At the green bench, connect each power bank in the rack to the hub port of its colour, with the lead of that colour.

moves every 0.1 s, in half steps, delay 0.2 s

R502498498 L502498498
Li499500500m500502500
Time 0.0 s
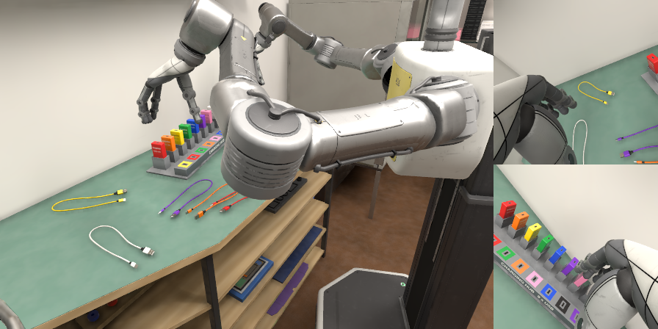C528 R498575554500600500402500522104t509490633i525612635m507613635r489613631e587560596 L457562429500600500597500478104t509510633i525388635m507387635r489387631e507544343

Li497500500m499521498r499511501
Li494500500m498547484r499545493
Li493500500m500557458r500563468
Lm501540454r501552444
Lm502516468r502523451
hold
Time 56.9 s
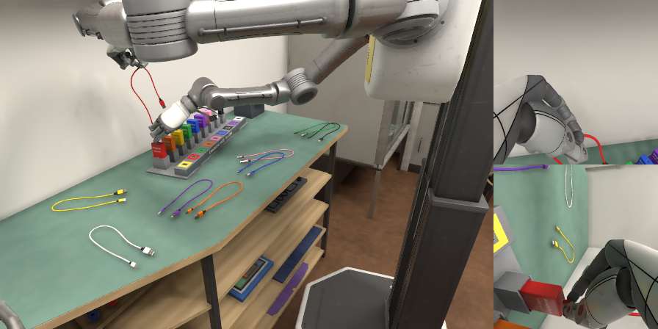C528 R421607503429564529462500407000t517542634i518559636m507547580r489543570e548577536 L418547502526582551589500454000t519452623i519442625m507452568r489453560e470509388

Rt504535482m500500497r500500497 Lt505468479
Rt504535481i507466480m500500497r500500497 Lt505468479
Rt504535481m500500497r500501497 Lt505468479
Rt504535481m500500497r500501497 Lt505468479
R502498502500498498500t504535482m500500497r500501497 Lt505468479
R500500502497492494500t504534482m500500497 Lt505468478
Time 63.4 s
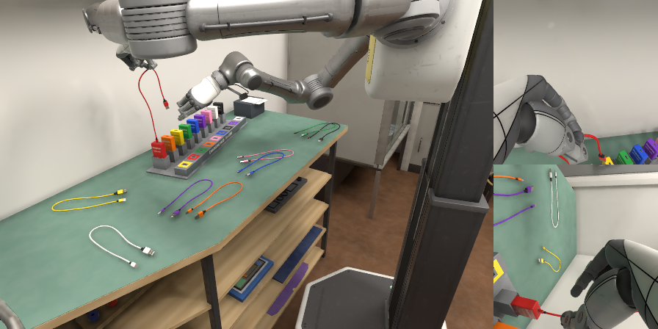C528 R449584500427561531460500408011t515531635i517570635m507547580r489544571e565585544 L426548498526582551589500454000t519452623i519442625m507452568r489453560e471507381

R506440525506508509500 Lt505468479
R503456518503506508500 Lt505468478
R502472512 Lt505468478
R503486504 Lt505468479
Lt505468479
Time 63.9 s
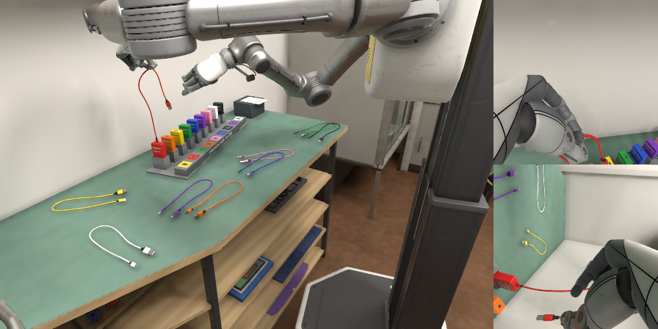C528 R452567506425553539453500412011t515531635i517570635m507547580r489544571e564582547 L426548498526582551589500454000t519452623i519442625m507452568r489453560e471507381

Lt505468479
Lt505468479
Lt505468478
Lt505468478
Lt505468479
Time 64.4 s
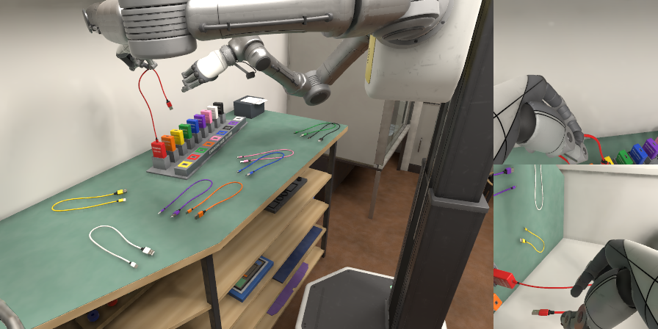C528 R452565507425553540453500412011t515531635i517570635m507547580r489544571e563582548 L426548498526582551589500454000t519452623i519442625m507452568r489453560e471507381

Lt505468479
Lt505468479
Lt505468479
Lt505468478
Lt505468478
R500500502502498500500 Lt505468479
R499502504502494500500 Lt505468479
R495504509504484497500 Lt505468479
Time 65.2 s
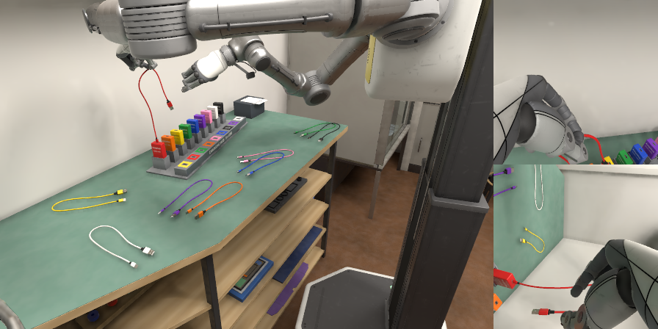C528 R452566507425553540453500412011t515531635i517570635m507547580r489544571e563582548 L426548498526582551589500454000t519452623i519442625m507452568r489453560e471507381

R490506512505474493500e491466546 Lt505468479
R486508514507470493500e489454555 Lt505468478
R486508514507468493500e488444561 Lt505468478
R486508514507466491500e483438559 Lt505468479
R484510515507464491500 Lt505468479
